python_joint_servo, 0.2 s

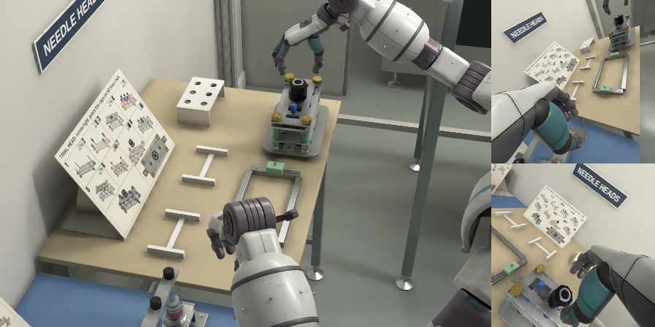R joints 45 50 -7 87 63 -81 -19, 732 -521 246, 2 0 -100, 92 39 2, 76, tips 21 10 153, 34 106 155, 9 106 154. L joints 39 47 -25 124 54 -82 13, 588 203 204, 0 0 -100, -84 54 0, 38, tips 21 -29 153, 34 -87 154, 9 -87 154. Torso joints 553. Base. Camera 72 1124 1349, 35 -68 -64, -90 -44 -3
right.servo_j([0.792, 0.864, -0.117, 1.516, 1.101, -1.421, -0.324])
right.gripper.move(0.076)
right.move_thumb(0.021, 0.010, 0.153)
right.move_index(0.034, 0.106, 0.155)
right.move_middle(0.009, 0.106, 0.154)
left.servo_j([0.683, 0.827, -0.444, 2.159, 0.938, -1.424, 0.229])
left.gripper.move(0.038)
left.move_thumb(0.021, -0.029, 0.153)
left.move_index(0.034, -0.087, 0.154)
left.move_middle(0.009, -0.087, 0.154)
torso.move(0.553)
base.move(0.000, 0.000, 0.000)

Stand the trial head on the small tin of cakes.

right.servo_j([0.831, 0.870, -0.127, 1.558, 1.104, -1.470, -0.273])
right.move_index(0.034, 0.107, 0.154)
left.move_index(0.033, -0.088, 0.154)
